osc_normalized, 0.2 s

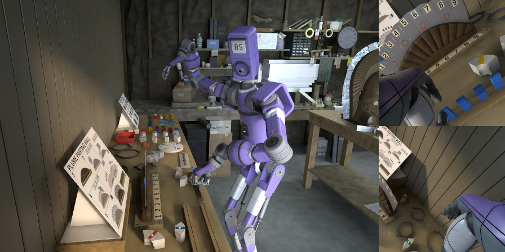R 335 -370 539, 1 0 -100, 100 0 1, 96, tips 15 -12 123, 21 106 124, 4 106 125, -13 107 122. L 401 124 54, 8 -1 -100, -95 29 -8, 10, tips 17 -29 106, 18 -66 108, 6 -43 74, -10 -40 66. Base. Camera 986 1230 737, -41 -87 -28, -90 43 1

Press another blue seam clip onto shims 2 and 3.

[0.000, 0.000, 0.000, 0.000, 0.000, 0.000, -1.00, 0.000, 0.000, 0.000, 0.000, 0.000, 0.000, 0.000, 0.000, 0.000, 0.000, 0.000, 0.000, 0.000, 0.004, -0.006, 0.000, 0.000, 0.000, 0.77, 0.000, 0.000, 0.000, 0.000, 0.000, 0.000, 0.000, 0.000, 0.000, 0.000, 0.000, 0.000, 0.000, 0.000, 0.000]
